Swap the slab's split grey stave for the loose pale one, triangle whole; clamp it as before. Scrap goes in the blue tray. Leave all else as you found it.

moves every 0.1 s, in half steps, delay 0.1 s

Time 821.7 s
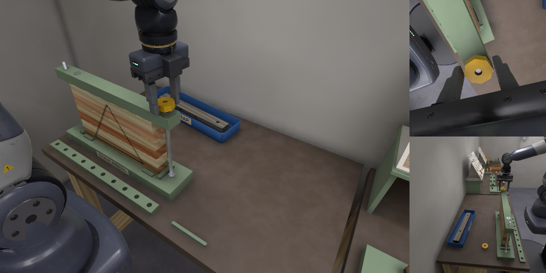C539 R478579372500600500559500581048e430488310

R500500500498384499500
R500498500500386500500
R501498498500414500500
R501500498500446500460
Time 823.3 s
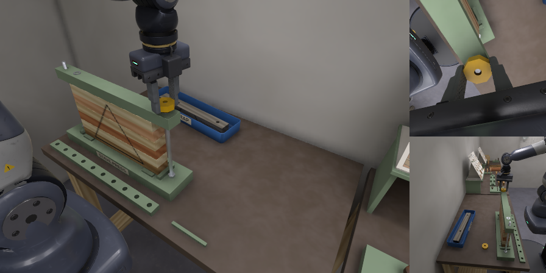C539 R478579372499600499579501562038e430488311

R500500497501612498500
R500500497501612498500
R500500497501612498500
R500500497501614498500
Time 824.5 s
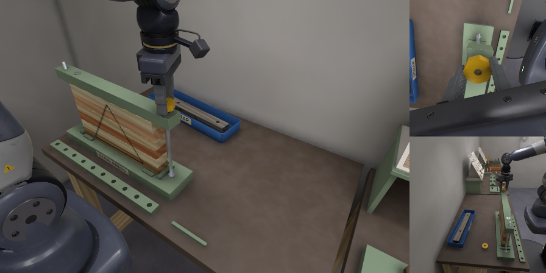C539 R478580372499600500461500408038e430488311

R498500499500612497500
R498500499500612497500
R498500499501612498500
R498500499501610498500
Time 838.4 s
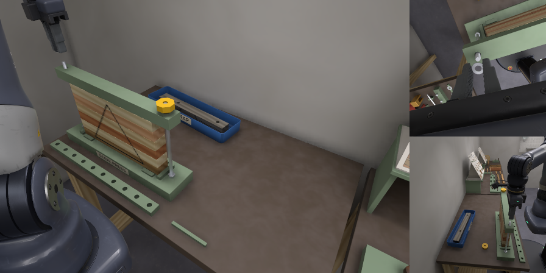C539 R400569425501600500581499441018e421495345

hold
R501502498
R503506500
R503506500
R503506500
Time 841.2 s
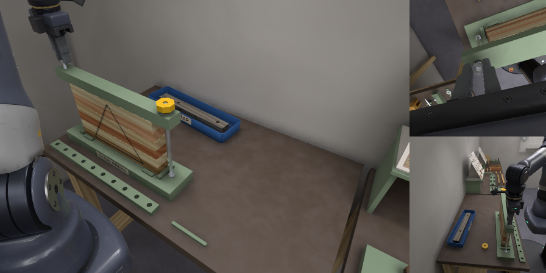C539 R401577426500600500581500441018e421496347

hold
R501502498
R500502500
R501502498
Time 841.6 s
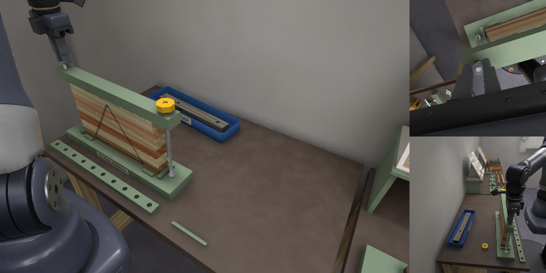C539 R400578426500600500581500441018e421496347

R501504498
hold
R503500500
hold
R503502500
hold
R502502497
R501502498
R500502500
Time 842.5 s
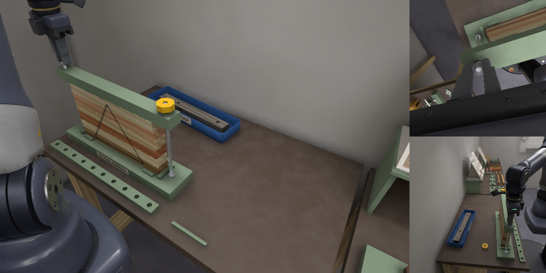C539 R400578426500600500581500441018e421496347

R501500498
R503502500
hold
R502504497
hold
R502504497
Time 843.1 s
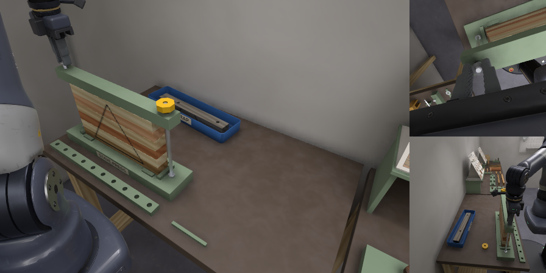C539 R400578426500600500581500441018e421496347

hold
R501504498
R501504498
R501504498
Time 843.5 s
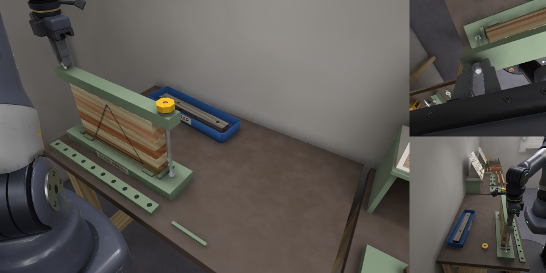C539 R400579426500600500581500441018e421496347

hold
R502504497
R502504497
R502504497
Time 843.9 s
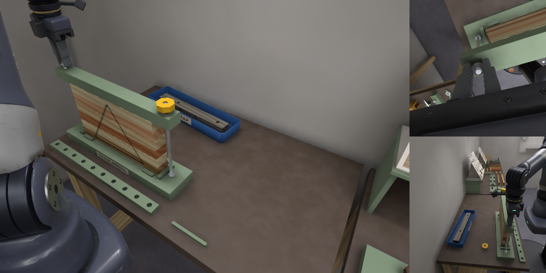C539 R400580426500600500581500441018e421496347

R501504498
R501504498
R501504498
hold
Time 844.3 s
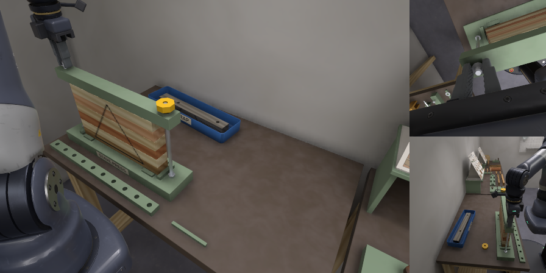C539 R400580426500600500581500441018e421497348

R501504498
hold
R501504498
R502504497
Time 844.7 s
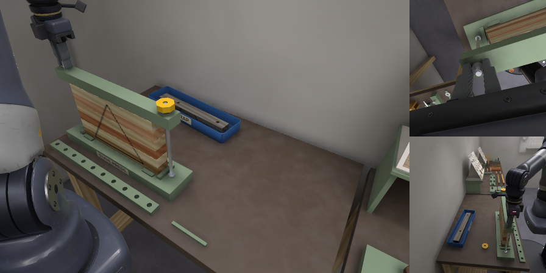C539 R400581426500600500581500441018e420497348

R502504497
hold
hold
hold
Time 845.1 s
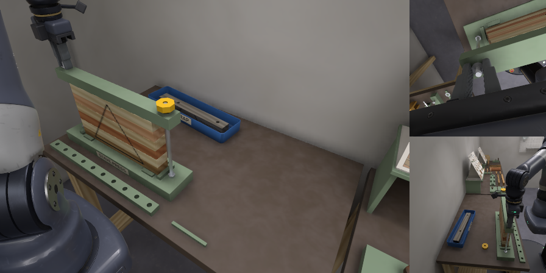C539 R400581426500600500581500441018e420497348

R501500498
R501500498502500501500
R501498498500500500500
hold
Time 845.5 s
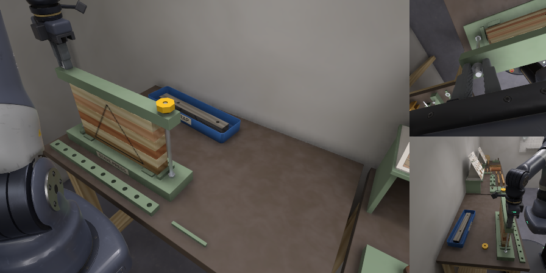C539 R400581426500600501581500441018e421497348

hold
hold
hold
R501500498502500501512
hold
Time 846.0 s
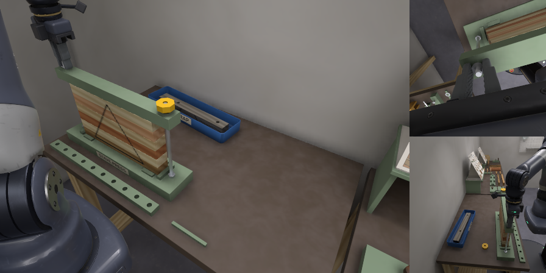C539 R400581426500600500581500441018e421497348

hold
hold
hold
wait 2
R501470498
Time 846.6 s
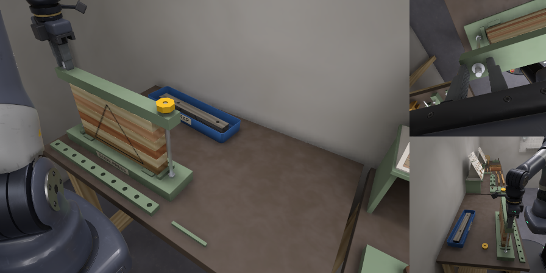C539 R400581426500600501581500441030e421496348

R504442498500498500500
R514442505500488500500
R528468516500474500532
R546514532500454500500
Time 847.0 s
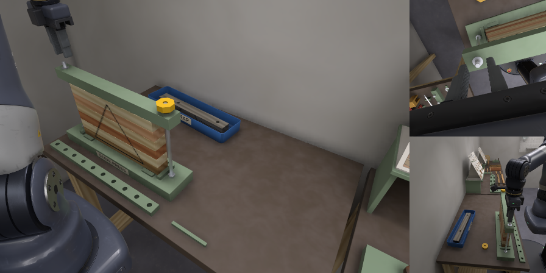C539 R403571428500600501586500449030e422496347

R562556541500440500500
R570578547498432499500
R570584547498428499500
R563592542501424498500
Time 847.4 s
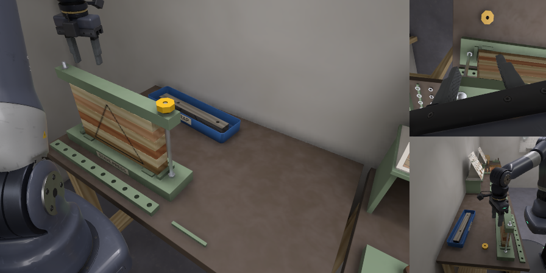C539 R415584436500600500599500489062e424500354

R554600535503422500500
R539606524501424498500
R528612516501424498500
R514610508501428498500
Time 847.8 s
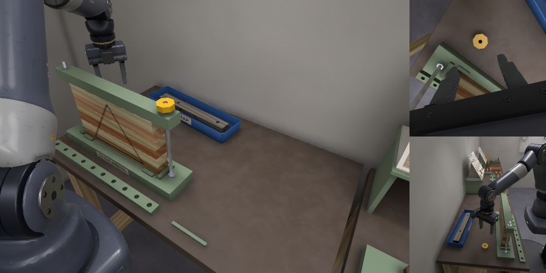C539 R425606444500600500589500545062e428508367

R506606502501434498500
R501582498500448500500
R501558498500464500500
R501528498503482500500
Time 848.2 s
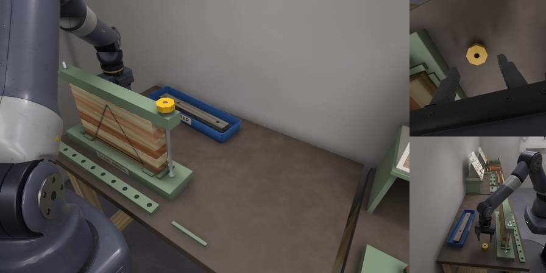C539 R427628445500600500559500581062e429518378

hold
hold
R500498497500500500500
R500502497500498500500
R498520496500490500500
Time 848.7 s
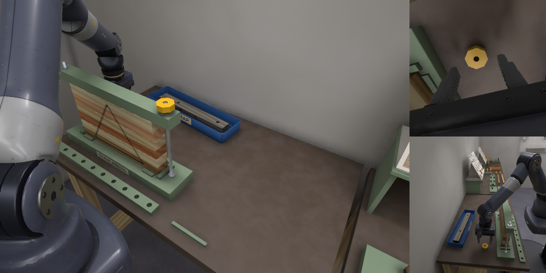C539 R427630445500600501557500582062e428518378

R498542493500484500500
R499552494
R500546497500496500500
R501526498
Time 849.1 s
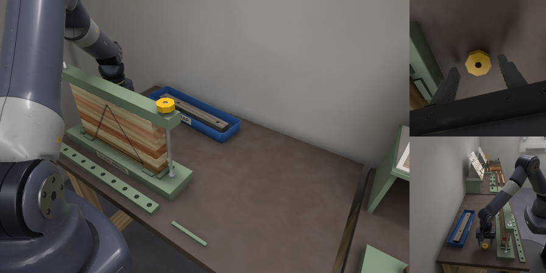C539 R426639444500600500550500586062e428523382

hold
hold
R501498498500500500460
R500498497500500500460
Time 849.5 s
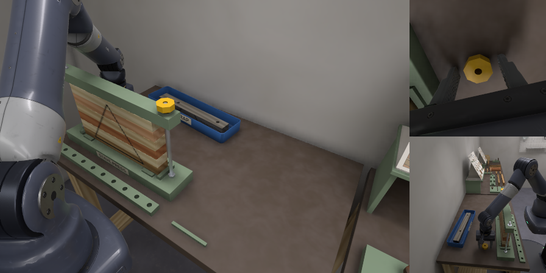C539 R426641444500600500550500587062e428524383

R500498497502500501460
R500498500502500501460
R501498498500500500460
hold
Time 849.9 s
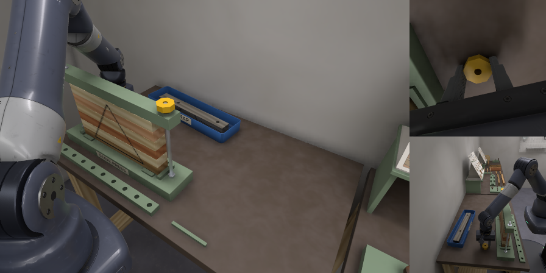C539 R426641444500600501550500587038e428524383

hold
hold
R501474498500490500500
R501444498500478500500
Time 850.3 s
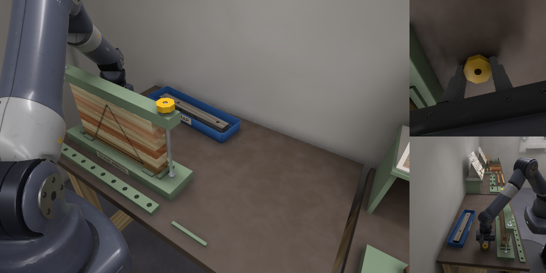C539 R426639444500600500547500588038e428523382

R501416498500458500500
R500398497500440500500
R500386497500430500500
R500386497498428499500
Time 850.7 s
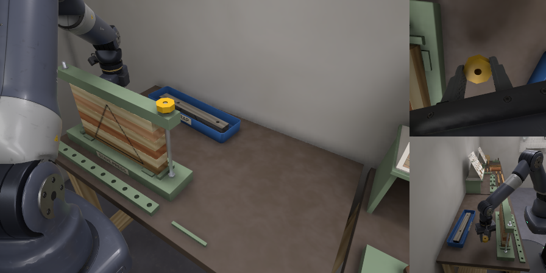C539 R426621444499600501515500599038e428515376

R495386494498426499500
R487388488500424500500
R476390479500422500500
R463396470500420500500
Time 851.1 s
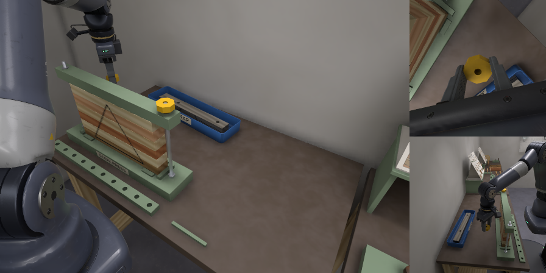C539 R423594442500600500452500588038e428505363

R448404459500422500500
R440414453500424500500
R433420450500424500500
R433430450500428500500
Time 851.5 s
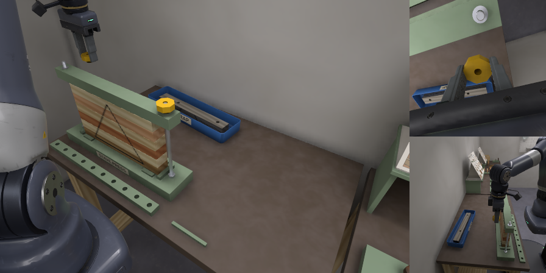C539 R412577434500600501415499553038e425499353

R440446453500432500500
R455470464500442500500
R476506479498458499500
R493534492500478500500
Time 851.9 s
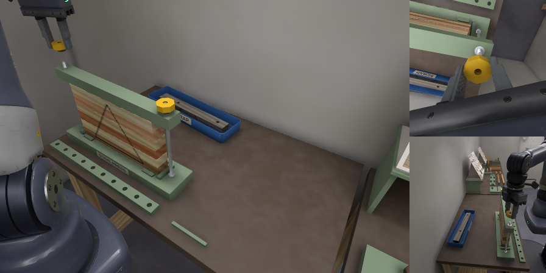C539 R400568425500600500400500505038e421495344

R501528498499490502500
hold
hold
hold
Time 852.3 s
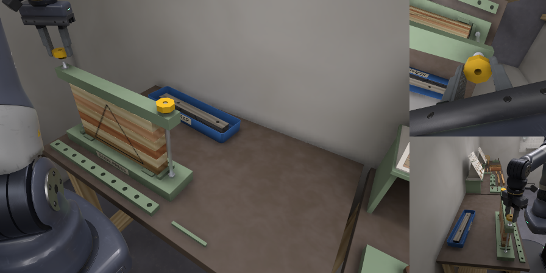C539 R400572425500600500400500500038e421495345

R501500498
R501502498
R500504497
R500504497
R501506498
R501508498
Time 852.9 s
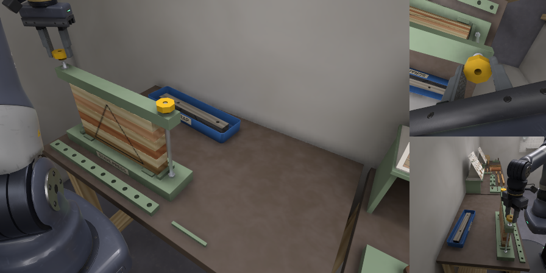C539 R400573425500600500400500501038e421495345

R501510498
R501510498
R501510498
R502510497
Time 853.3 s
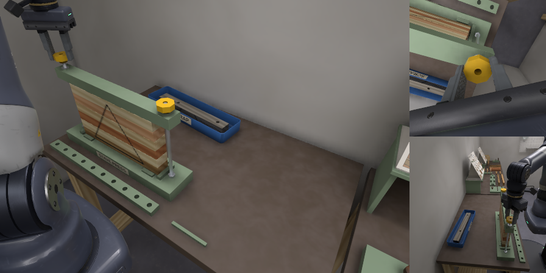C539 R400576425500600500400500501038e421496346

R501510498
R501508498
R501508498
R501510498
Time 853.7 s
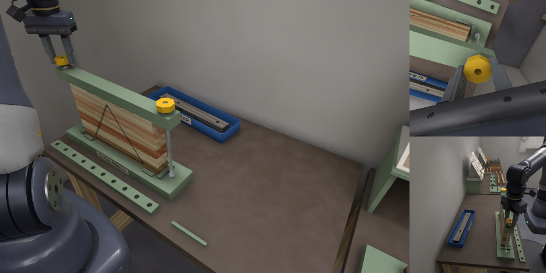C539 R400578425499600500400499501038e421496347

R501510498
R501498498
hold
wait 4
R501498498501550498500
